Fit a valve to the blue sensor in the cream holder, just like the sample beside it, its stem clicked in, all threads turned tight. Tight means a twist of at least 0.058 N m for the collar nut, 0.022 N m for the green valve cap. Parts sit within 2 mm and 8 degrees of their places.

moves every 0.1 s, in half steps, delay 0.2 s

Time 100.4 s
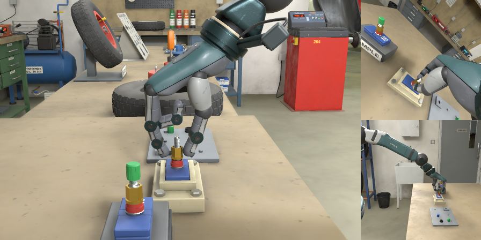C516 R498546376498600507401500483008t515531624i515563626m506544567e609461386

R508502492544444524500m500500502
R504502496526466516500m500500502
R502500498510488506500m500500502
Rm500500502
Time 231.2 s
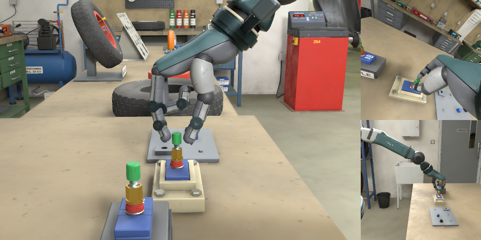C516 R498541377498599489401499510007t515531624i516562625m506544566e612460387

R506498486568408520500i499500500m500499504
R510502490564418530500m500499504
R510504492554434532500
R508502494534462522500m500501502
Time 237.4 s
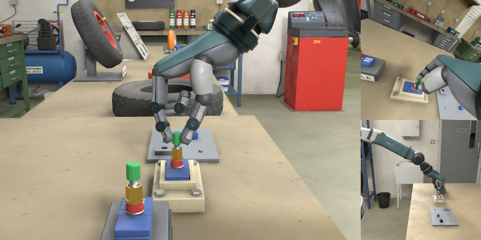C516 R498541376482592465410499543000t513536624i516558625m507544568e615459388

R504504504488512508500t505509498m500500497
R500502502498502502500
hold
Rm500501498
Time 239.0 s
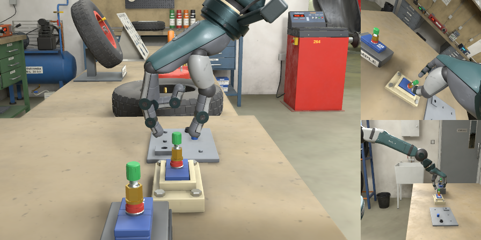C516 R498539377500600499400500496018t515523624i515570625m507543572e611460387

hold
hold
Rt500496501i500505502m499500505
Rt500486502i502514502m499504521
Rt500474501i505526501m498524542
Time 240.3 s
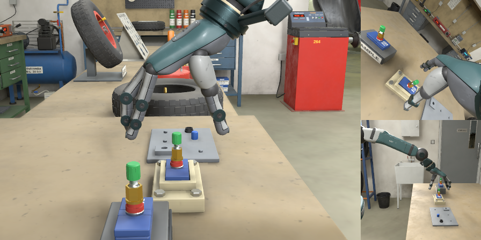C516 R498539376500600500400500495096t515488623i524604625m506605625e611460387

R504502498510484502500t500515501i500488500
R502502498510484502500t500513500i500489500m500488500
R502502498510486500500t500512500i500487500m500488500
R502500498510486502500t500513500i500487500m500488500
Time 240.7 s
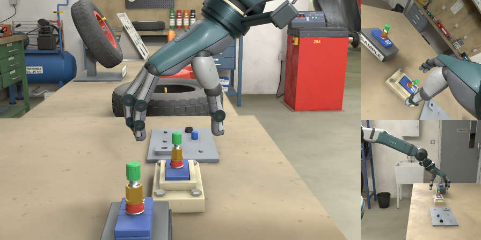C516 R498539376499600506401500486077t515500624i524592625m506594625e611460387

R502500500510486502500t500513500i500488500m500488500
R500502500510486502500t500511500i500488500m500488500
R500502498510486502500t500510500i500488500m500488500
R500502498510486504500t500509500i500489500m500488500
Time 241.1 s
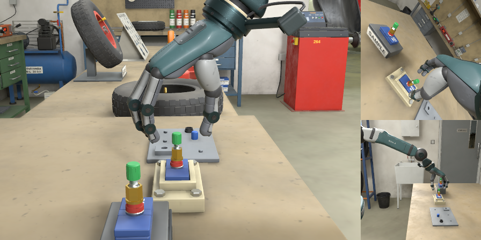C516 R499539377497599513403500476048t515515624i524577625m506579625e611460386

R502500498510486504500t500509500i500495500m500493500
R502502498510486504500t500505500i500496500m500495500
R500502498510486504500t500504500m500497500
R500500498510486504500t501500500i500499500m500499500
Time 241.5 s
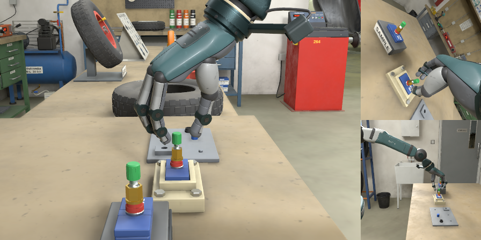C516 R499540376493598519406500466025t515526624i524566625m506567625e612460386

R502500498510488504500t501507498i500496499m500496499
R502502498508488504500t500501500i500499500m500499500
R502502498510488504500t500509498i499496499m500496499
R500502498510488504500t501515496i499493498m500493497
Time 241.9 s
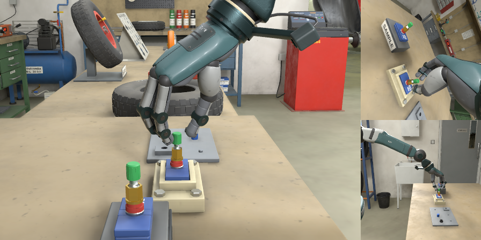C516 R499540376488596525410500457018t516530624i524563625m506563625e613460386

R502502500508488506500t500499500i500502500m500501500
R502502500508490506500t500494502
Rt499491502m500505502
R500500500502498500500
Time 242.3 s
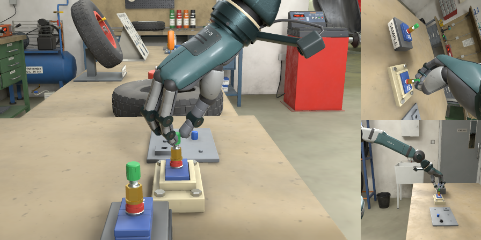C516 R499540376482593530414500449009t516536623i523561624m506561624e614459386

Rt500499500
hold
Rt500505500i500496500m500495500
R500500500502496502500
R500500498504494504500i500496500m500495500
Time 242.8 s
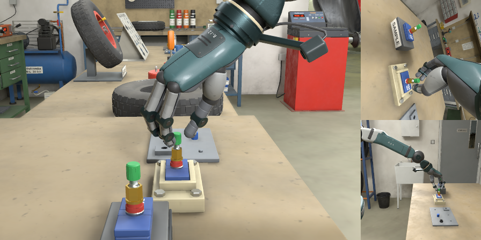C516 R499540376481593531415500448018t515530624i524563625m506563625e614459386

R500500498502498500500t500504500i500496500m500495500
R498502500496506496500i500496500m500495500
R498504502486518492500t500504500i500496500m500495500
R496504504478530488500t500499500i500495500m500500499
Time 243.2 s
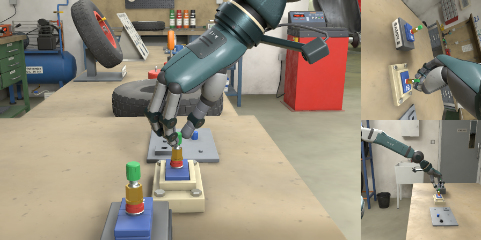C516 R498540376480593532415500447007t515535624i524558625m506557626e614459386

R496504506466544486500t500502499i500499500m500498499
R496504506458558486500t501508498i499498499m500496498
R498502508454564490500t502514496i499497498m500493498
R498502508454566494500t502515495i499495498m500493497
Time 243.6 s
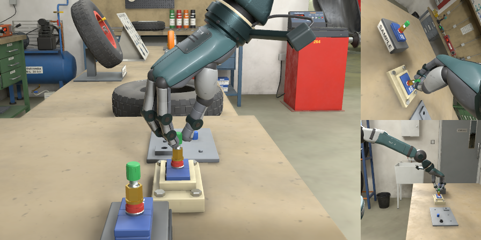C516 R498541376496599513403499475005t514536624i524556625m506556625e611460386

R500504508452566500500i499494498m499492497
R502504508454562506500t503513496
R504504506458554510500t504512496
R504504506464544510500t505512496
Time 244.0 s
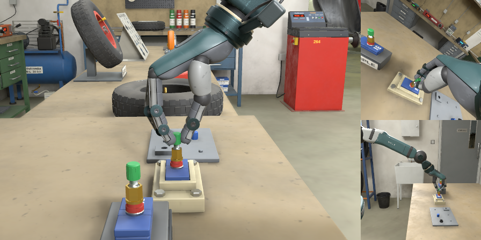C516 R498541377495598480402500522002t513538623i524555625m506555625e612460387

R502504504478526508500t504512496
R502504502492510504500
R500502500
hold
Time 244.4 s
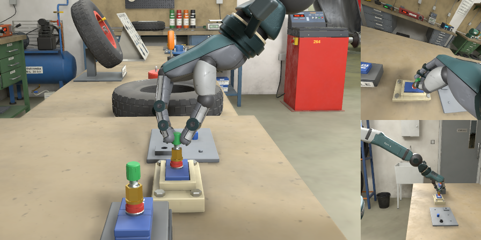C516 R499542377484593466409500542001t513539623i524556625m506554625e615459388

Rt503509497i498495498m500495498
R500502498502496498500t501503499i499498499m500498499
R498500498506492496500t500499500i500501500m500501500
R498500498512486494500t500497500i500503500m500503500
R498498496518478494500t500495500i500505500m500505500
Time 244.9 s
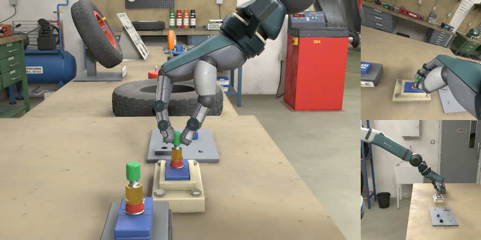C516 R499542377486594468408500540003t512538624i524557625m506555625e615459388

R496496492536454492500t502492500i500507500m500509500
R496494490554430492500t502494501i500506500m501509500
R498494490562416498500t502497501i500503500m501505500
R502494490562414506500m501501500
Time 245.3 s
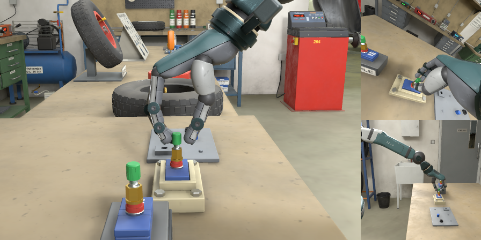C516 R498541376498599490400499509018t514531624i524564625m506563625e612460387

R504498490558420516500t501500500i500499500m500499500
R506502492550432520500
R504500496530460514500m500499500
R502500498512484506500
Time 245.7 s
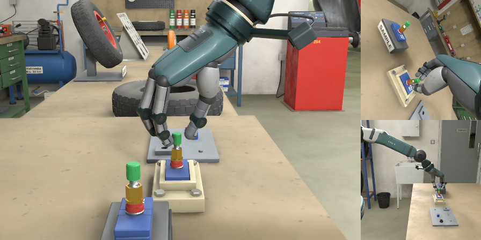C516 R498541376484595528412499453019t515530624i524564625m506564625e613459386

hold
hold
hold
hold
hold
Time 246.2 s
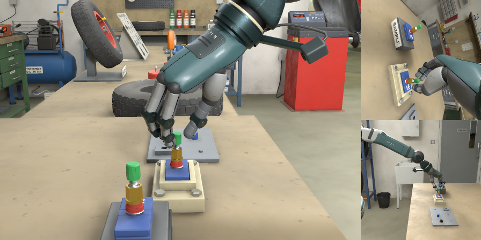C516 R499541376480593532415500447019t515530624i524564625m507564625e614459386

R500500498502498500500t500505500i500495500m500495500
R500500498504494502500
R500500500502498500500i500494500m500495500
R500502500494506498500t500504500i500494500m500495500
R498504502486518492500t500504500i500494500m500495500
R496504504478530488500t500504500i499494500m500497500
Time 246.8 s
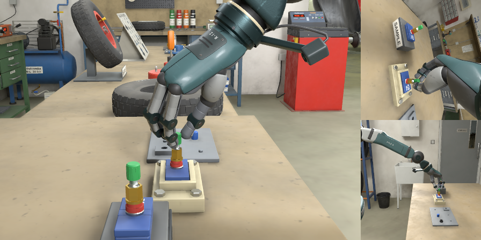C516 R499541376479592532416500446009t515535624i524558626m507559625e614459386

R496504506466544486500t501502499i499498499
R496502506458558486500t501508497i498497498m499497498
R498504508454564488500t502513495i498495497m499494497
R500504508452566494500t503514495i499494497m499493496
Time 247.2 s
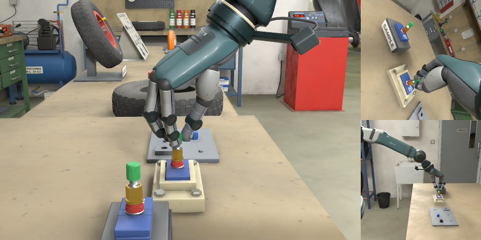C516 R498541376493598517405499469005t514535625i524554626m507557626e611460386

R502504508452566500500t503511496i499495498m500494497
R502504508452564504500t504512496i499494498m500493497
R504504508458554508500
R504504506464544512500
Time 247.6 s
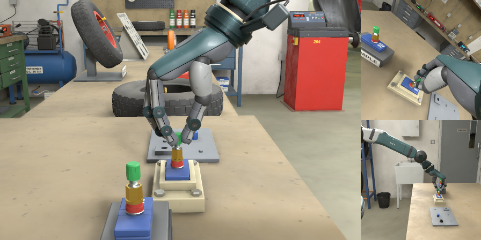C516 R498542376497599484401500517002t513538623i524553625m506556625e612460387

R502504504478526508500i498495498
hold
hold
hold
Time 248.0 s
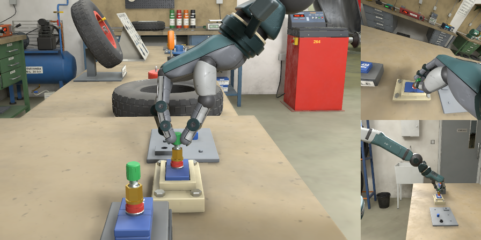C516 R498542377484593466409500542002t513538623i524554625m506557625e615459388

R500502498504496498500t503506499i499497499m500496499
R500500498506492498500t500499500i500499500m500499500
R500500498512486496500t500498500i500502500m500502500
R498498496520476494500t500496500i500504500m500504500
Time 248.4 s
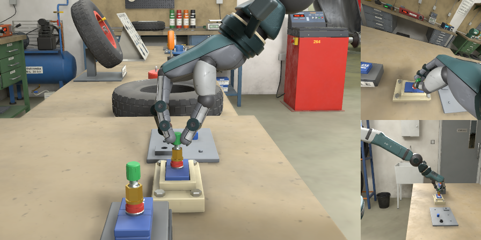C516 R498541377486593467408500540003t513537624i524554626m507557625e615459388

R496496492538454492500t501494500i501509500m500507500
R496494490554430492500t502493500i500509499m500507500
R498494490562416498500t502496501i500506500m500503500
R502496490562414506500i499502500
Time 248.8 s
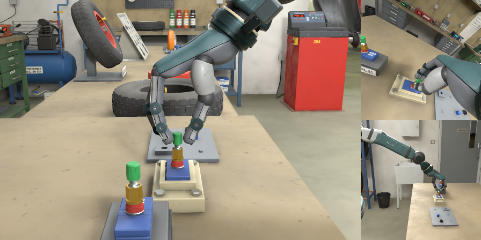C516 R498541376498599490400499508016t513531624i525562625m507563625e612460387

R504498490558420514500
R506500492550432518500
R504500494530460514500
R502500498512486506500t501500500
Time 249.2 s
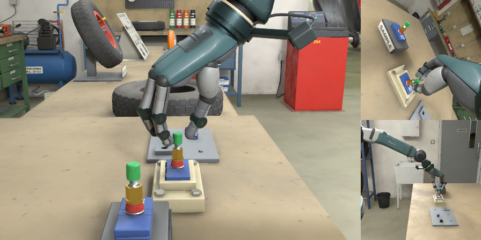C516 R498540376485595528412500453019t514530625i524564625m507564625e613459386

hold
R500500500500500500500
hold
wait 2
R500500500502498502500t500506500i500495500m500495500
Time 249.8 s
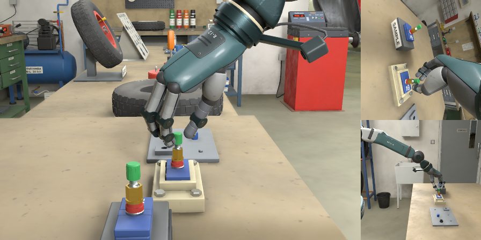C516 R499540376480593532415500447019t515530625i524564625m507564625e614459386

R502500500504494502500
R502502500502498500500i500495500m500495500
R500502502494506498500t500505500i500495500m500495500
R498502502486518492500t500505500i500495500m500495500
R496504504478530488500t500501500i500495500m500499500
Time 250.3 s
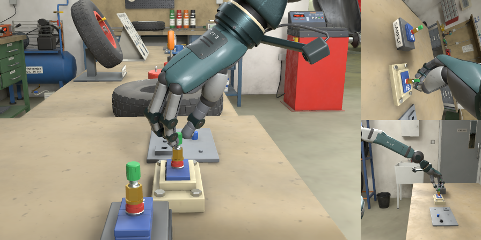C516 R499541376479592532416500446008t515535625i524559625m507559625e614459386

R496504506466544486500t500504498i500499499m500498499
R496504506458558486500t501510496i499497498m499496497
R498502508454564488500t502515495i498495498m499493497
R498502508454566494500t503514495i499494498m499493497
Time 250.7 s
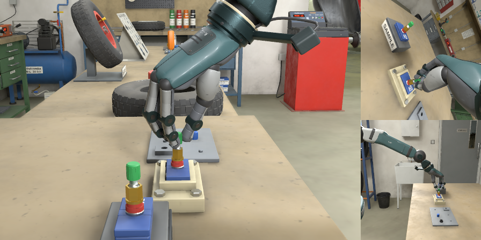C516 R499541376494598517405499469005t515536625i524556625m507557626e611460386

R500502508452566500500
R502504508454562506500
R504504506458554510500t503512496i498495498
R504504506464544510500
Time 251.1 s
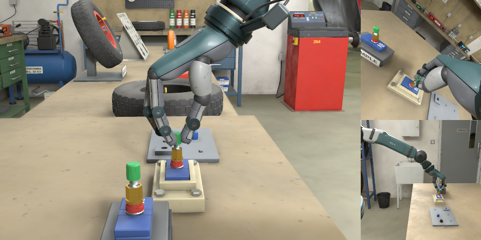C516 R499541376497599484401500517001t513540623i524555625m506556625e613460387

R502504504478526508500
R502504502492510504500
hold
hold
